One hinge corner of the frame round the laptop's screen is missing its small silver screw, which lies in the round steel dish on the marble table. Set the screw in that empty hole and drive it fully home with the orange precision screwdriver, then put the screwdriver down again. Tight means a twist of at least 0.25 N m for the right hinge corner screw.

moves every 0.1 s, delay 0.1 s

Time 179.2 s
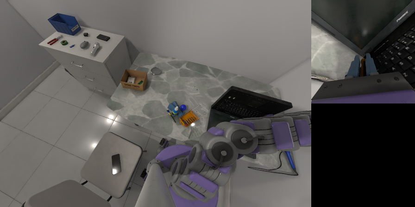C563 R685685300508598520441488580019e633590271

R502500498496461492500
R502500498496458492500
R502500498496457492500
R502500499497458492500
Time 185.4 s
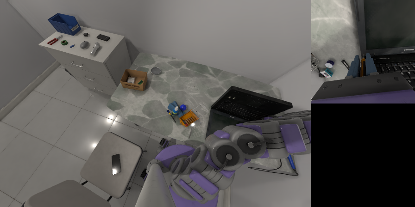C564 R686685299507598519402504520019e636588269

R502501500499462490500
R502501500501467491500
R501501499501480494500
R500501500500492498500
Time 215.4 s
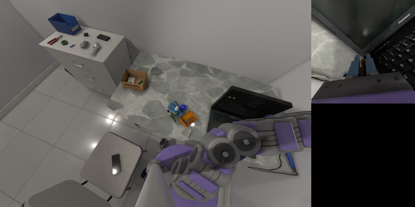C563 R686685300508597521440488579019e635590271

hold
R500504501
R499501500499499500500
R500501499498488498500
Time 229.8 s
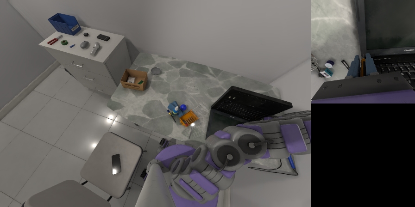C563 R687685299508598519404502529019e637588270

R499508501500508502500
R499508501500507502500
R499508501500508502500
R499508502500513503500
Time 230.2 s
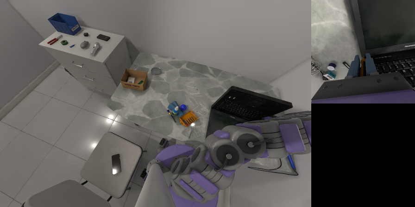C563 R687685299507598520407499538019e637589270

R498508502500518504500
R498508502501520504500
R498508502502520504500
R499508502501519504500
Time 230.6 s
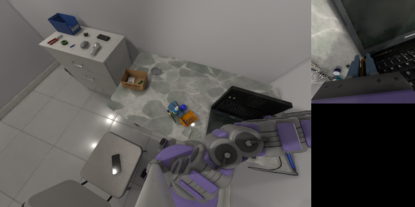C563 R687685300508598520419495559019e636589271

R499508502501518504500
R499508502501518504500
R499508502502516504500
R499508502501510503500
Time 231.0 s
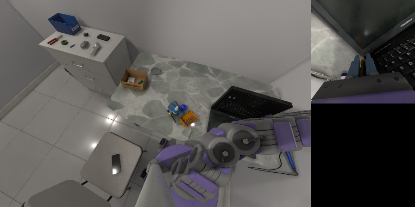C563 R686685300508598520436489576019e635590271

hold
hold
R499504500
R499501500500499500500
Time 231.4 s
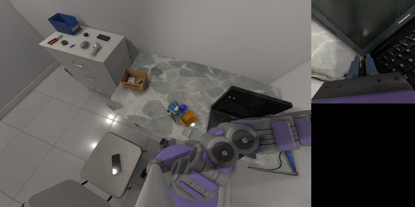C563 R686685300508598520441488580019e634591272

R500500499498488498500
R500500498497476495500
R501500498497468493500
R501500498497464493500
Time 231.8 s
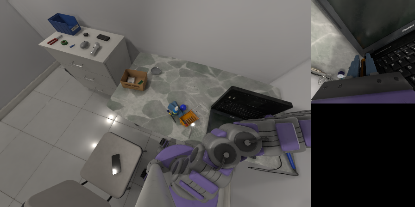C563 R686685299508598519422494563019e635589271

R502500498496462493500
R502500498497462492500
R502500499497462492500
R502500500497463492500
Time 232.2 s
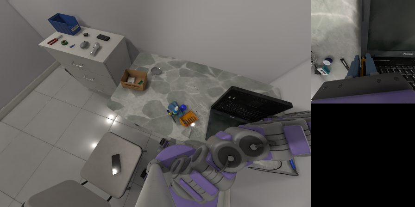C563 R687685299508598520401505512019e637587269

R502500500498465491500
R502500500500469492500
R500500499501481495500
hold
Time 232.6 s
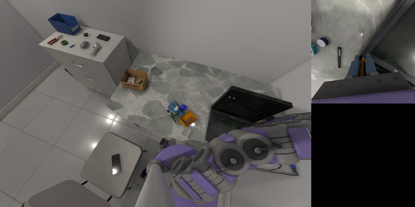C563 R688685299508597522408516464019e638586267

R499500500500499499500
hold
hold
R500504501
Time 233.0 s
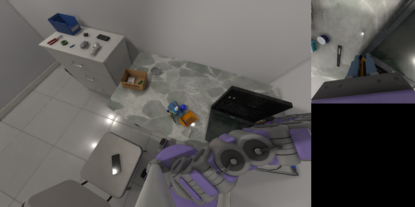C563 R688685299509597523409517462019e638586266

R500507501500501500500
R500508502499507502500
R499508502499513503500
R499508502498516504500
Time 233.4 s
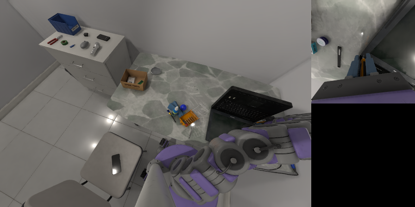C563 R688685299508597523407515468019e640587267

R499508501498517505500
R499508501499518504500
R499508501500519504500
R499508501500519505500
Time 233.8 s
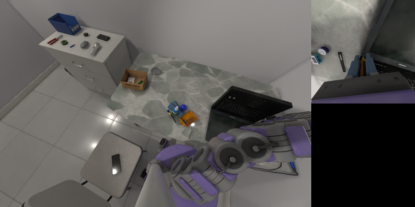C563 R688685299508597521401510491019e639587269

R499508501500519504500
R499508501500516503500
R499508501500511502500e497509506
R499508501500508502500
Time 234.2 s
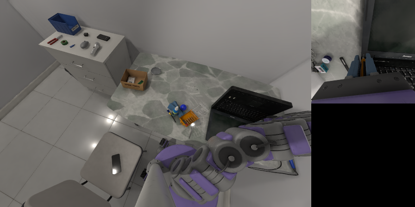C563 R687685299508598520401505514019e638588269

R499508501500508502500
R500508500499508502500
R499508501499508502500
R499508501500508502500
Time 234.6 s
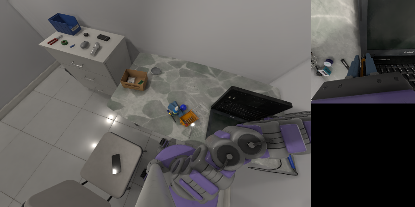C563 R687685299507598520403503524019e638589270

R499508501500508502500
R499508501499508502500
R499508501499507501500
R499508501500507501500
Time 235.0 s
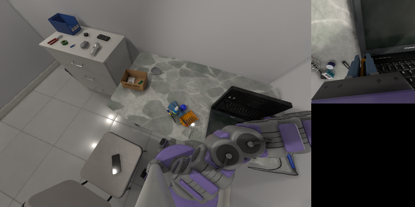C563 R687685299507598520406500533019e637589270

R499508501500509502500
R499508501500513503500
R499508501501518504500
R498508501501520505500
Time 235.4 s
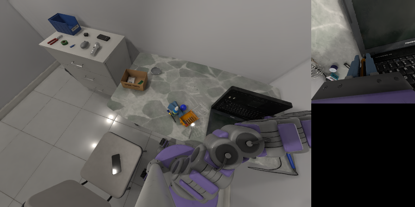C563 R687685299508598520412498547019e637589271

R498508502501519504500
R499508502500514503500
R499508501500509503500
R499508501500507503500
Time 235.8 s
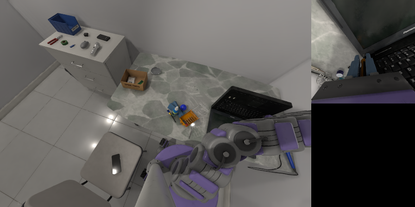C563 R686685300508598520424493565019e635590271

R499508501500507502500
R499508501500507502500
R499508501500508502500
R499508501500511503500
